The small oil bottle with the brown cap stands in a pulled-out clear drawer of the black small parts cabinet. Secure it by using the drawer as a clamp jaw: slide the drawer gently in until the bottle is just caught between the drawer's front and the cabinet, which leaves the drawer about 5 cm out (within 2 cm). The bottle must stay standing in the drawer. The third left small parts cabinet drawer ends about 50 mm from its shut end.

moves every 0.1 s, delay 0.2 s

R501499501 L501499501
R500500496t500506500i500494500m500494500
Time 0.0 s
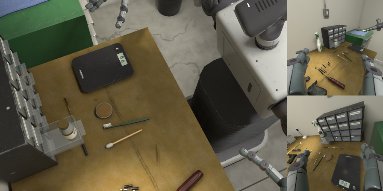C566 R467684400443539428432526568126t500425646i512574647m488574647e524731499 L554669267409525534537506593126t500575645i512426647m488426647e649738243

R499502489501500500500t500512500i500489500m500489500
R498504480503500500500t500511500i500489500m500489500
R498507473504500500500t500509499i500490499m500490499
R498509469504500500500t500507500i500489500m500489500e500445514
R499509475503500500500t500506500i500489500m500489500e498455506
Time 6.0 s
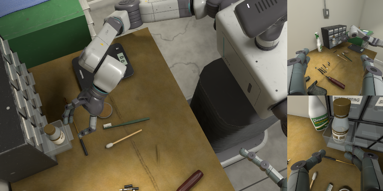C566 R443723317445566449431500573047t500467645i512532647m488531646e486721433 L554669267409525534537506593126t500575645i512426647m488426647e649738243

R496498499
R495499499
R495499499
R496499500
R496498500i500500499
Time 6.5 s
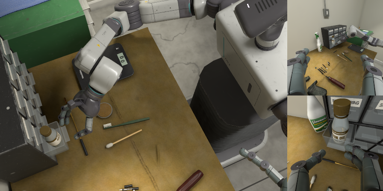C566 R440723316445566448431500573047t500467645i512532647m488531646e486721432 L554669267409525534537506593126t500575645i512426647m488426647e649738243

R496498499
R496498499
R497498500
R498498501
R499498501i500500501
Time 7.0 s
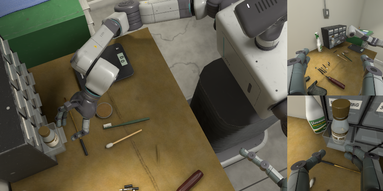C566 R438723315445566448431500573047t500467645i512532646m488531646e486720431 L554669267409525534537506593126t500575645i512426647m488426647e649738243

R499498501
R499499500
R499499500
R501498501
R501498502
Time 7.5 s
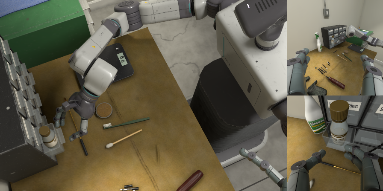C566 R437723314445566448431500573047t500467645i512531647m488531646e486720430 L554669267409525534537506593126t500575645i512426647m488426647e649738243

hold
hold
hold
hold
R506498503
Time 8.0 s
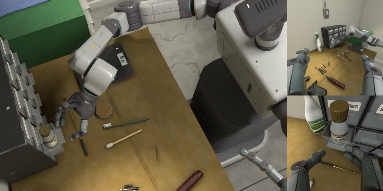C566 R437723314445566448431500573047t500467645i512531647m488531646e486720430 L554669267409525534537506593126t500575645i512426647m488426647e649738243

R512496506t500497500i500503500m500503500
R520492511t500492500i500509500m500509500
R524488515t500486500i500514500m500514500
R527484518t500483500i500517500m500517500
R527481519t500482500i500518500m500518500
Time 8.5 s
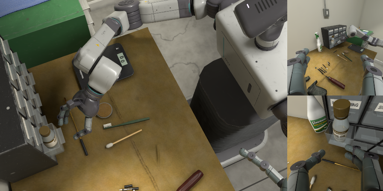C566 R441721317445566448431500573052t500465645i512534647m488534646e486720433 L554669267409525534537506593126t500575645i512426647m488426647e649738243

R525478518t500482500i500519500m500519500
R521478517t500484500i500519499m500519500
R515482513t500484500i500519499m500517500
R509487510t500487500i500512500m500512500
R504493506t500491500i500507500m500507500
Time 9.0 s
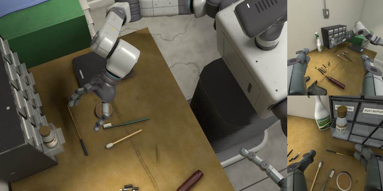C566 R454712325445566448431500573105t500439646i512561647m488561647e485717439 L554669267409525534537506593126t500575645i512426647m488426647e649738243

hold
R501498501
hold
hold
hold
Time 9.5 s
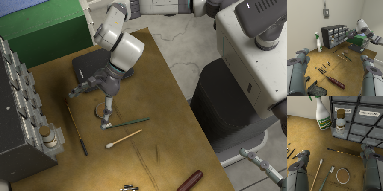C566 R456709328445566448431500573126t500425646i512574647m488574647e485716440 L554669267409525534537506593126t500575645i512426647m488426647e649738243

hold
hold
hold
hold
hold
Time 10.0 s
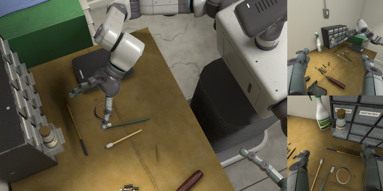C566 R456709328445566448431500573126t500425646i512574647m488574647e485716440 L554669267409525534537506593126t500575645i512426647m488426647e649738243

hold
hold
hold
hold
hold
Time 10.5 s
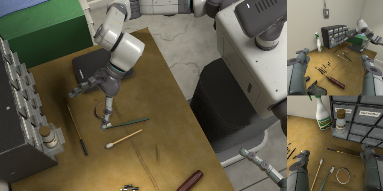C566 R456709327445566448431500573126t500425646i512574647m488574647e485716440 L554669267409525534537506593126t500575645i512426647m488426647e649738243

done
